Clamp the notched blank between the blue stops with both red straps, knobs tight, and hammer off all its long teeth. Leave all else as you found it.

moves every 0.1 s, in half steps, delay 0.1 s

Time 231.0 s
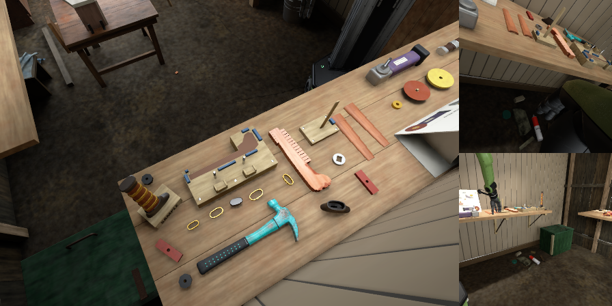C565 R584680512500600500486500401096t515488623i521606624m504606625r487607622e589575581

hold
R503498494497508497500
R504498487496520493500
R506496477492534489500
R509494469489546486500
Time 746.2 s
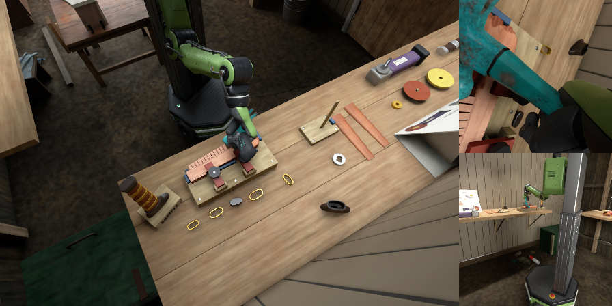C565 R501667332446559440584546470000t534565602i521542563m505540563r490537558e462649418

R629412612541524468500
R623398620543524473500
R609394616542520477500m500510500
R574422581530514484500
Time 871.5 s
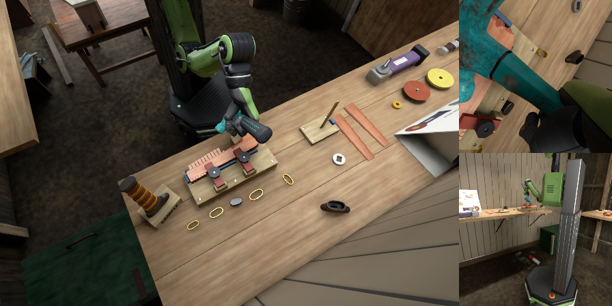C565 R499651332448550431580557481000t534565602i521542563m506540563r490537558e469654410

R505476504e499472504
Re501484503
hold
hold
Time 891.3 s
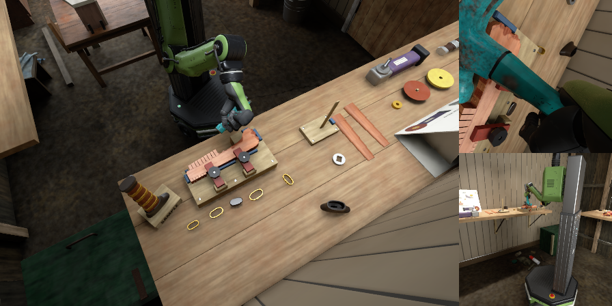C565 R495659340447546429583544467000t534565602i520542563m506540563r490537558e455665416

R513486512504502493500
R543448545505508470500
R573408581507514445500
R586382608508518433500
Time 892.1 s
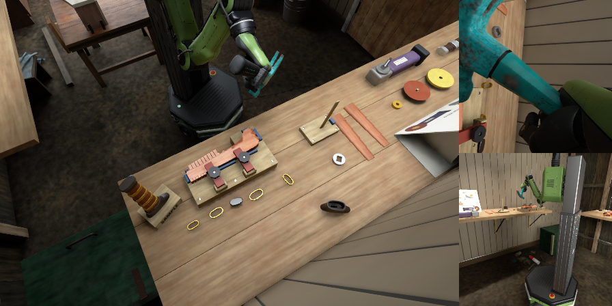C565 R509641356461565435589510456000t534565602i520541563m506540563r490537559e467662416

R299684320472474588500
R391586426485482548500e403512507
R552456541507504479500r500505488e540510498
R644386602522518438500r500505493
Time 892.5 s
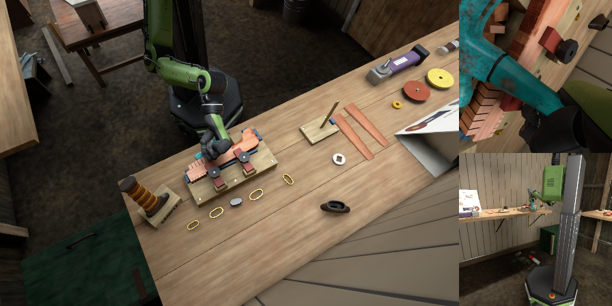C565 R479671326444534425580543459000t534565602i520541563m506540563r490538558e443666417

R587408584524520463500i501506496
R505464544518514495500
R477492514510506501500i500506496
R485500500507502498500
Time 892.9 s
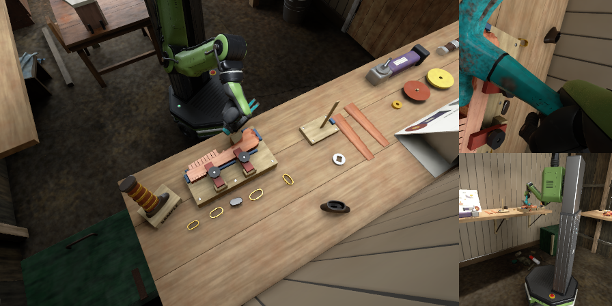C565 R493658340444554437583532454000t534565602i521542563m506540563r490537558e453663415

Re502500501
Rr499506492e505506497
R510496507e512514495
hold
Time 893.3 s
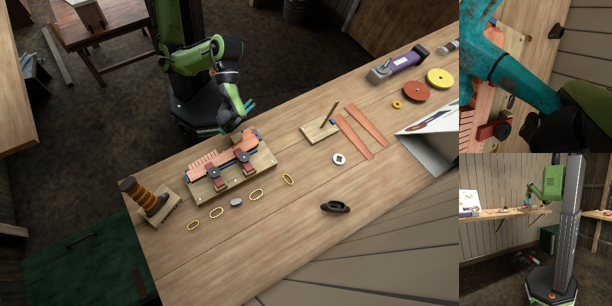C565 R492658340443554438582532453000t534565602i521542564m506540563r490537558e452663415

R504496499
Ri500506495m499510499e504498499
Re507506498
Re512516495
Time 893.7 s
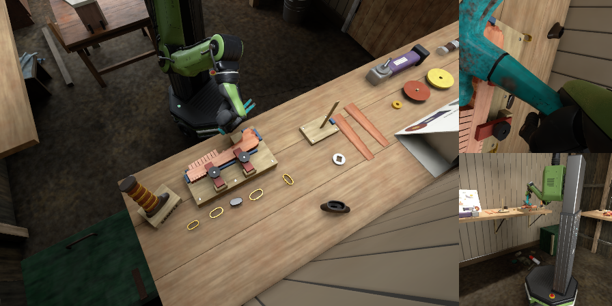C565 R492658340443554438582532453000t534565602i521542563m505540563r490537558e452662415

hold
Re504500501
R525474527498500485500r499506493
R565430573492498460500
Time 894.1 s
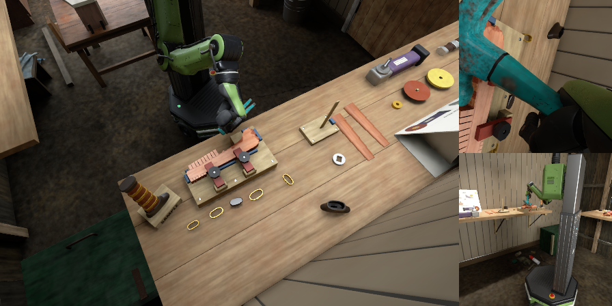C565 R492658340444555438582532453000t534565602i521542563m505540563r490537558e451661416

R591388612486498437500
R586376634489496429500
R540436580489496455500
R468556448484496512500
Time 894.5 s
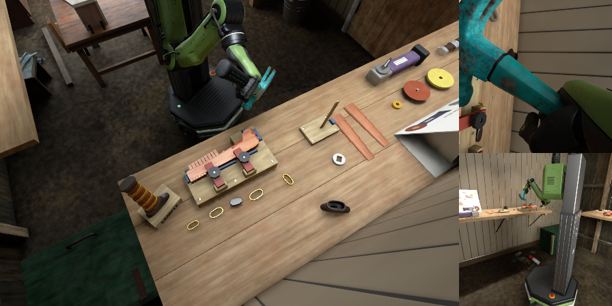C565 R506640358466564431588497453000t534565602i521541563m505540563r490538558e457662419

R400658339481494561500
R343690311481486586500
R320672339482478591500e355478507
R419568443492488539500e436496503
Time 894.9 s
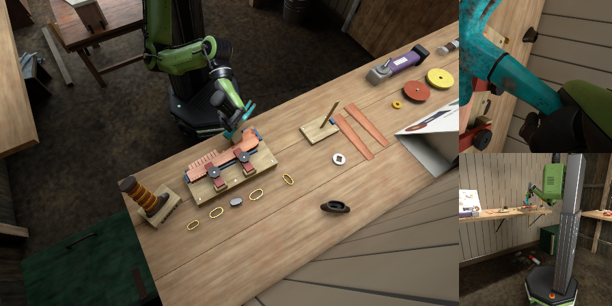C565 R485664331453537420588522459000t534565602i521542563m505540564r490538563e432661420

R499492496498498499500r500505488
Rr500505490
hold
Rm500509498
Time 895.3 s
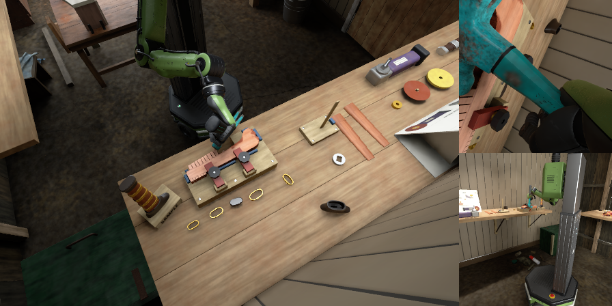C565 R486664332453538420588522458000t534565602i521542563m505540564r490538561e432662420

hold
Rr500505489
hold
hold
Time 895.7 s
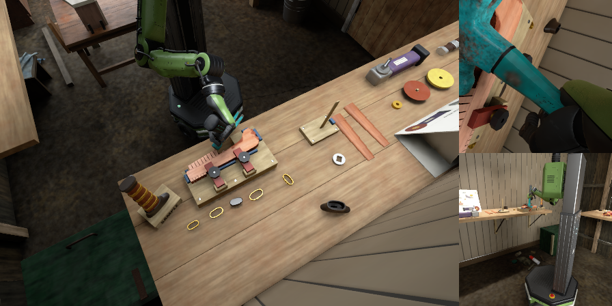C565 R486664333453538420588521458000t534565602i521542563m505540564r490538560e432662420

R490500493i500505496
Rm499509498
hold
Rr500505489
Ri500505497
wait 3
Rr499505488
